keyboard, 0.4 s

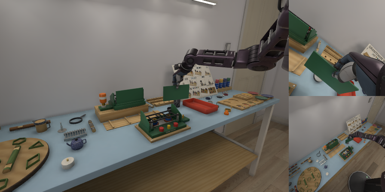R 186 188 793, -1 100 4, -31 -4 95, 0, tips 12 35 104, 20 44 105, 5 44 105, -8 36 47, -18 35 42. Base. Camera 355, 0 29 96, 100 1 0

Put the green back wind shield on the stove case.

> a67 f8 s59 i1 q6
